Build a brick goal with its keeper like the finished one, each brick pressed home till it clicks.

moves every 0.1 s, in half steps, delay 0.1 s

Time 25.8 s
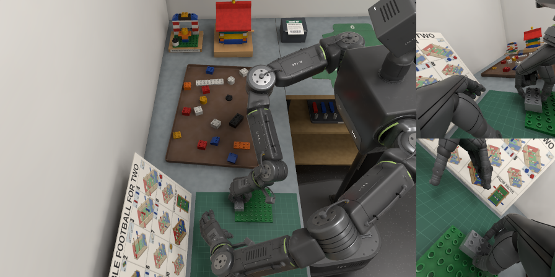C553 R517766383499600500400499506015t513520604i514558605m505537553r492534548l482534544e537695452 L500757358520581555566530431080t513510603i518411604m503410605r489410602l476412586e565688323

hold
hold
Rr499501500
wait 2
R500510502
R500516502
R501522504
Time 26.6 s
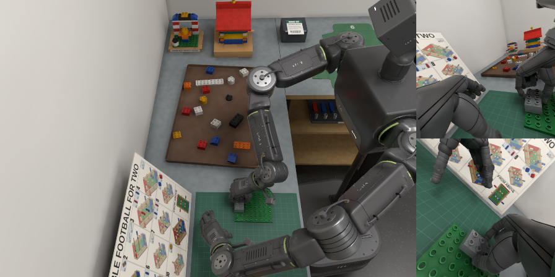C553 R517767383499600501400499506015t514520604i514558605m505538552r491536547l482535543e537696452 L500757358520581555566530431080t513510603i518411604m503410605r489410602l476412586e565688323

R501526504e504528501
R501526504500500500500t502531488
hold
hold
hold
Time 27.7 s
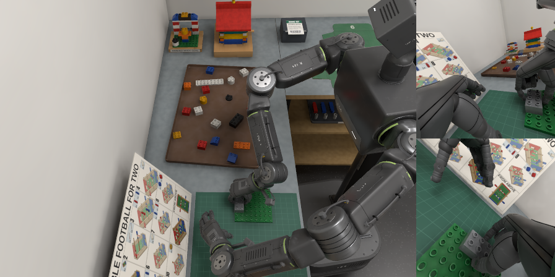C553 R516767383499600501400499506019t514517604i514560605m505538552r491536547l482535543e536695453 L500757358520581555566530431080t513510603i518411604m503410605r489410602l476412586e565688323

R488454578500474500500t499491500i499509500m500499504r500500501l500500502e475426583
R483466604500468500500t499490500i499510500m500499505r500498505l500499503e479430611
R482478618500464498500t499493500m500500505r500499504l500498505e487444630
R482482625500462498500t500497500i499503500m500500505e497466650
R482484625500460498500m500500504r500500502l500500502e510480653
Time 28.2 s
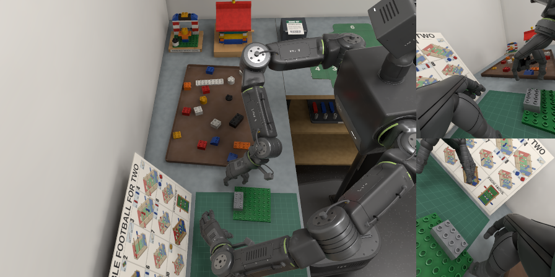C553 R513760399498600500401498487032t513508605i513570605m505537557r491534551l482534546e532683471 L500757358520581555566530431080t513510603i518411604m503410605r489410602l476412586e565688322

R480486625500460500500m500499504l501500501e523480648
R480490625500460500500r500500502l501500501e536476640
R482492625502460500500r500500502l501500501
R481494623502462498500l500500501e556486627
R481498623500462498500l500500501e565504623
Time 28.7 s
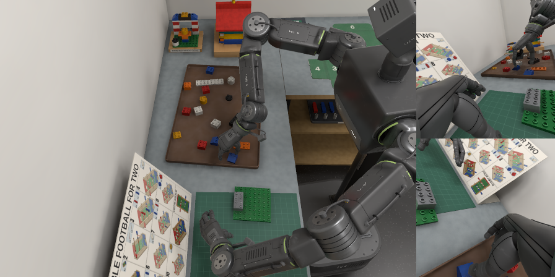C553 R509757427499600500410499457033t513508605i513570606m505537562r491534554l482533549e538677504 L500757358520581555566530431080t513510603i518411604m503410605r489410602l476412586e565688322

R481502623500462498500r500500501l500500501e571522614
R482506625500460500500e575522603
R481510623502460500500e571524583
R479510621502460500500e566520568
R479510613500464500500e559524555
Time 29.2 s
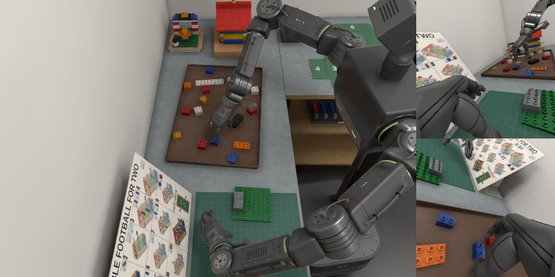C553 R504758457501600500428500430033t513508605i513570606m505537562r491534555l482533550e556681532 L500757358520581555566530431080t513510603i518411604m503410605r489410602l476412586e565688322

R481506602500470502500e548524541
R488506580500480502500e534518527
R494504559
R496502531
hold
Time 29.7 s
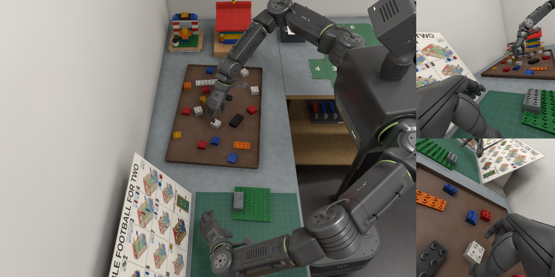C553 R500760476500600499441499419033t513508605i513570606m505537562r491534555l482533550e565685539 L500757358520581555566530431080t513510603i518411604m503410605r489410602l476412586e565688323

R500498502
hold
hold
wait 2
R503500497
hold
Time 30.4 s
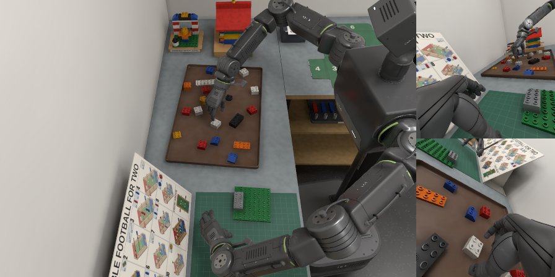C553 R500760477500600500441500419033t513508605i513570606m505537562r491534555l482533550e565685539 L500757358520581555566530431080t513510603i518411604m503410605r489410602l476412586e565688323

R503500497
hold
hold
R494516489t500505500i500496500
R488532480
R487544478i500496500
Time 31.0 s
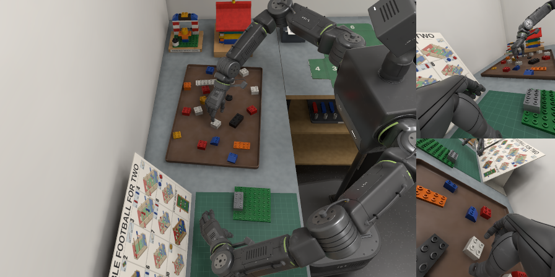C553 R499761476500600500441500419030t513510605i513568606m505537562r491534555l482533550e564685539 L500757358520581555566530431080t513510603i518411604m503410605r489410602l476412586e565688323

R491542488t500504500i500495500
R499528494t500504500i500495500
R502512498t500504500i500494500
Rt500504500i500494500
R502494500t500504500i500494500
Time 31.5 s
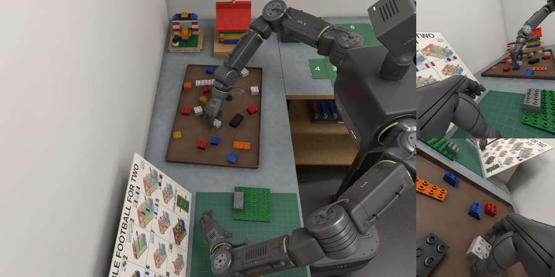C553 R497768473500600500441500419021t513516605i513561606m505537562r491534555l482533550e559688535 L500757358520581555566530431080t513510603i518411604m503410605r489410602l476412586e565688323

R502470500t500504500i500494500
R503446493t500505499i501494499
R510444461500508500500t501517496i502483495m500500498r500500499l501500499e491470496
R515454425500516500500t502528491i504473489m500500497r500500498l501500498e470468474
R521466395500526500500t503531488i505471486
